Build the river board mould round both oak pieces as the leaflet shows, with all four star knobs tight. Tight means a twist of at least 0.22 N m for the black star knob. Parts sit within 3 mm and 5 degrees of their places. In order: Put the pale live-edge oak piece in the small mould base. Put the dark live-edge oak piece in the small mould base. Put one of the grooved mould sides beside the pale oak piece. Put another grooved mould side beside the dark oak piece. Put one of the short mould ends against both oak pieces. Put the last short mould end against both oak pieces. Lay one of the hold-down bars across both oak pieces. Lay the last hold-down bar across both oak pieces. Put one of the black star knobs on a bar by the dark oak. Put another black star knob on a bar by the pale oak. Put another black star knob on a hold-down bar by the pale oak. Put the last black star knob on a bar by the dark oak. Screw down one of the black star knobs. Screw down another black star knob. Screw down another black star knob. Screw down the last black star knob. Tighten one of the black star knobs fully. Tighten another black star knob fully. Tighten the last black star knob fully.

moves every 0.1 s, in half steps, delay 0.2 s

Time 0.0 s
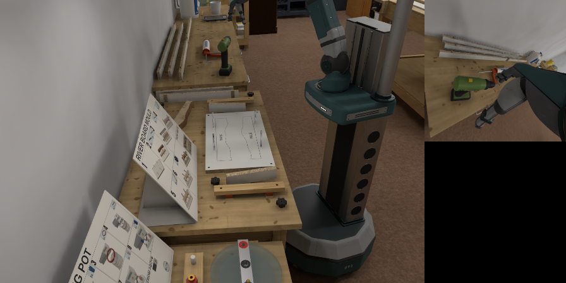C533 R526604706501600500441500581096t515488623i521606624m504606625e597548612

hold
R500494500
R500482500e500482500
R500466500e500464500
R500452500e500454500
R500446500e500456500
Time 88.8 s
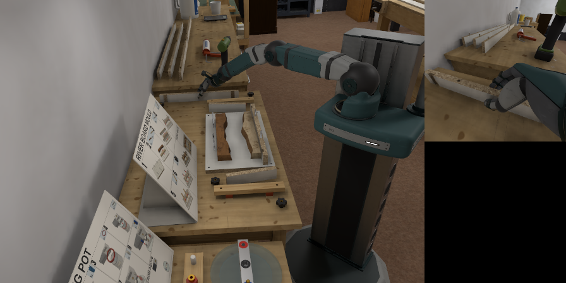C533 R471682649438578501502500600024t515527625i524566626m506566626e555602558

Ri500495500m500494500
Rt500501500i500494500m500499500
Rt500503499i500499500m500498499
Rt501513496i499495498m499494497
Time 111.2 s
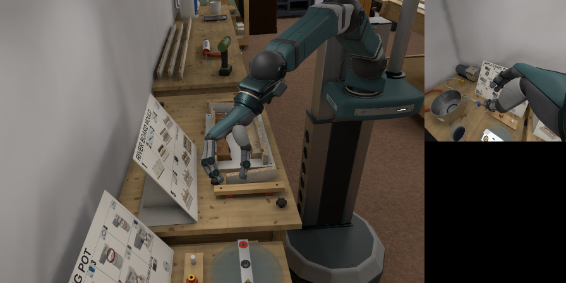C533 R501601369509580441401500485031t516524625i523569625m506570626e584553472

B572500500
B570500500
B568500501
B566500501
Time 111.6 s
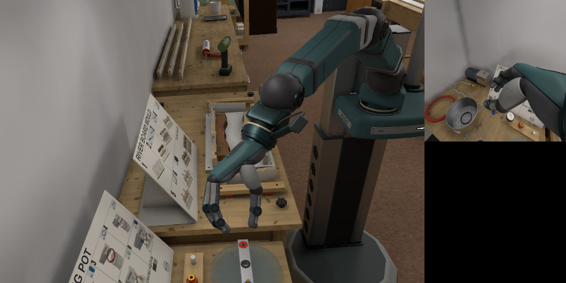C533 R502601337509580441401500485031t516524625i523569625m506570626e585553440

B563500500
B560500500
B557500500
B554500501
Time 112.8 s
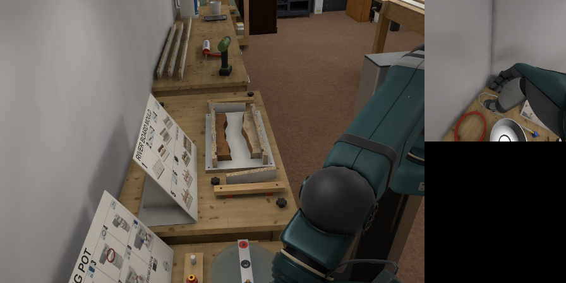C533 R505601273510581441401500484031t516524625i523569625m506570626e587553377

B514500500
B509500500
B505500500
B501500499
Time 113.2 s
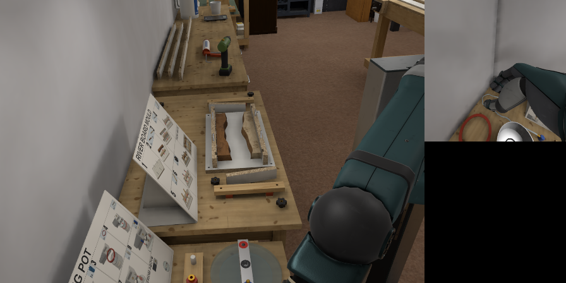C533 R505601267510581441401500484031t516524625i523569625m506570626e588553370

B500500494
B500500488
B500500481
B499500476
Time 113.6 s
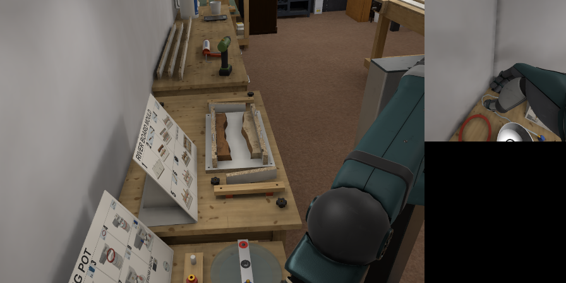C533 R502601269508580441401500486031t516524625i523569625m506570626e587553370

R498500501 B500500470
B500500465
R498500501 B500500459
B500500454
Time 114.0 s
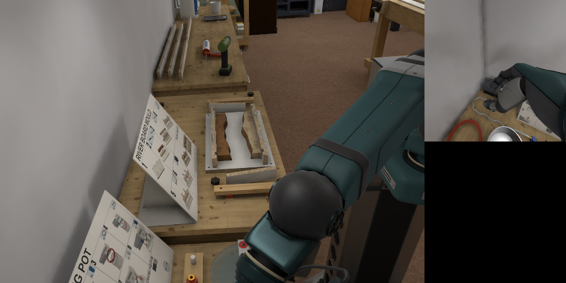C533 R488601281503580441400500495031t516524625i523569625m506570626e581553375

B500500449
B500500445
B500500440
R498500501 B500500435
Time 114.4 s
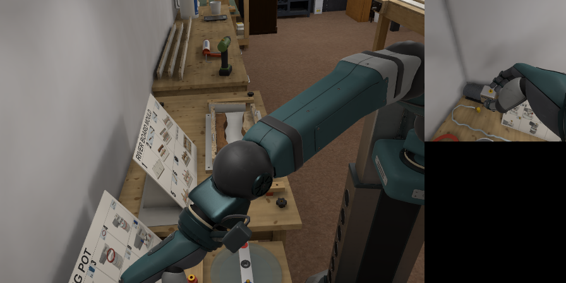C533 R467601304495581441400500509031t516524625i523569625m506570626e573553383

B500500432
B500500428
B500500425
B500500422
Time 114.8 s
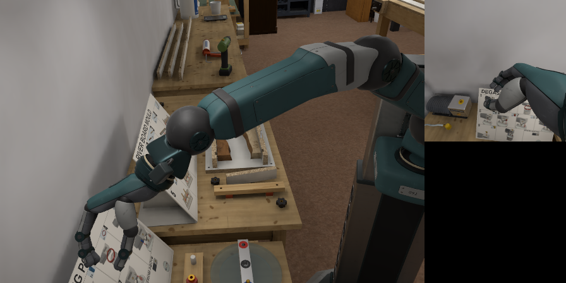C533 R444601340483581443404500529031t516524625i523569625m506570626e564553396

B500500420
R500500503 B500500418
B500500415
B500500414
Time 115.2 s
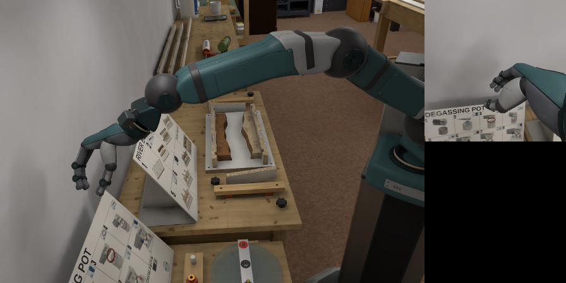C533 R427601387470581449414500551031t516524625i523569625m506570626e557553413

B500500413
B500500413
B500500412
B500500412
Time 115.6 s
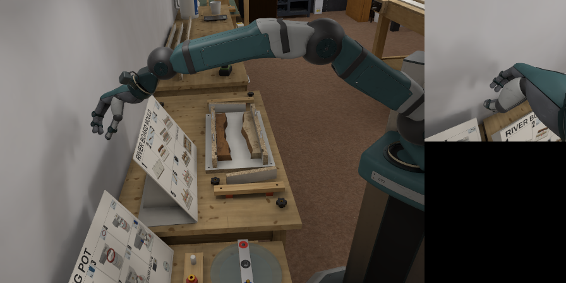C533 R422601441458581458430500571031t516524625i523569625m506570626e554554433

B500500413
B500500415
B500500416
B500500417
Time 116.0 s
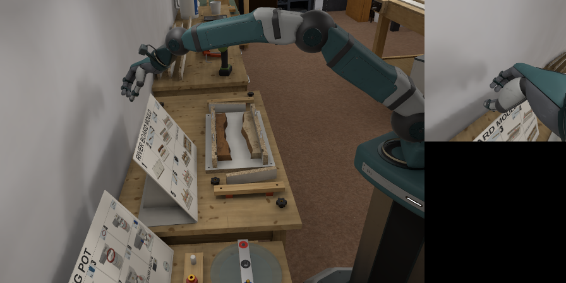C533 R431601495449581470450500587031t516524625i523569625m506570626e557554453

B500500420
B500500423
B500500426
B500500428
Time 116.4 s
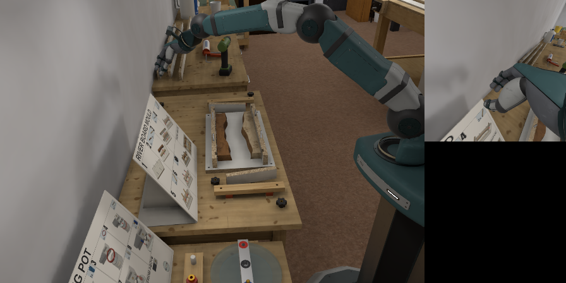C533 R451601541443581484472500596031t516524625i523569625m506570626e563553471

R500500500 B500500432
B500500436
B500500441
B500500446
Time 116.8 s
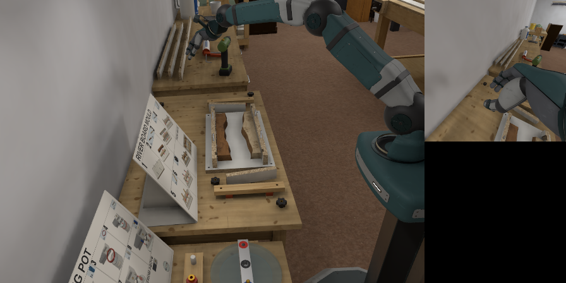C533 R477601576441581495493500600031t516524625i523569625m506570626e572554484

R499498498 B500500450
B500500455
B500500460
B500500466
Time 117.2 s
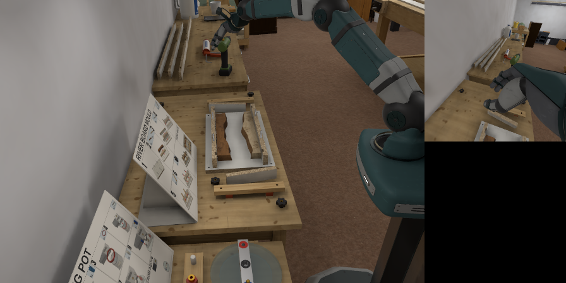C533 R500601597441580504508500600031t516524625i523569625m506570626e581554493

B500500471
B500500477
R499500498 B500500483
R498500497 B500500489
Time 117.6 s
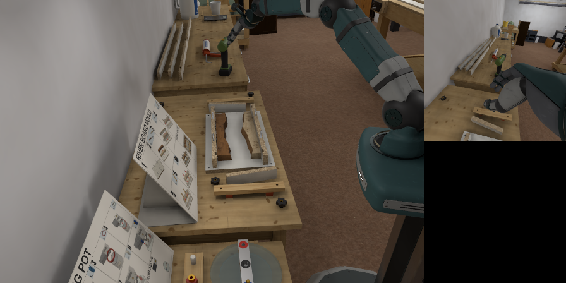C533 R515601609441580510517500599031t516524625i523569625m506570626e586553497

R499500498 B500500494
hold
hold
hold
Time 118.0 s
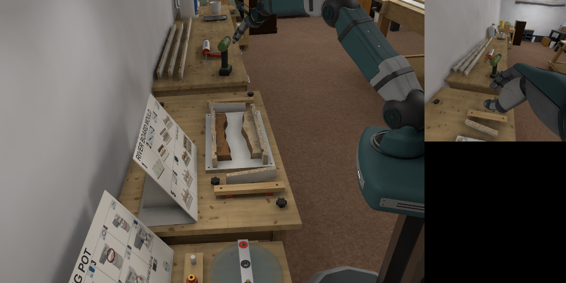C533 R518601611442580511519500598031t516524625i523569625m506570626e587553498

R497518500
R493540500
R488566501500498500500
R484582502
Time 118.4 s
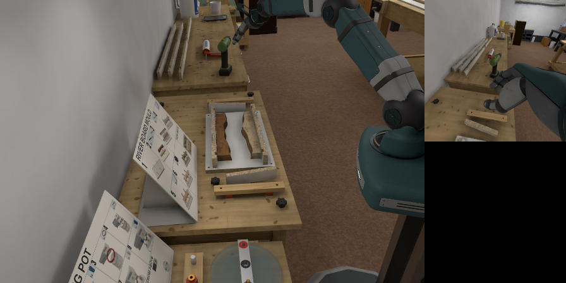C533 R518605611442580511519500598031t516524625i523569625m506570626e587554499

R483592500500498500500
R483600500500498500500
R483602500500498500500
R481602501500498500500
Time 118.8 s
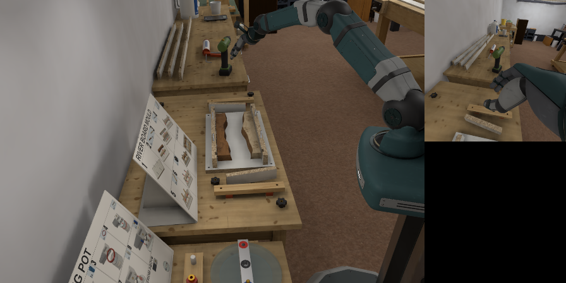C533 R514624611442581510517500599031t516524625i523569625m506570626e584561502

R481600501500498500500
R483600500500498500500
R484600502
R484598502503498500500
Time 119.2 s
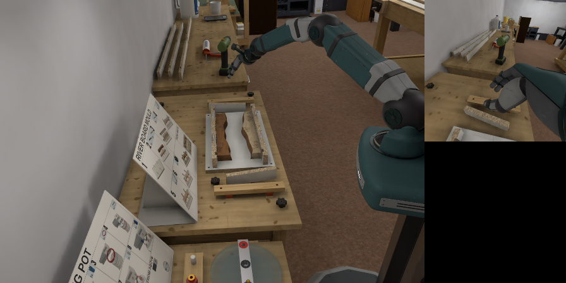C533 R510646611442581508515501599031t516524625i523569625m506570626e580572507

R487592502
R490580500500498500500
R493560500
R497542500
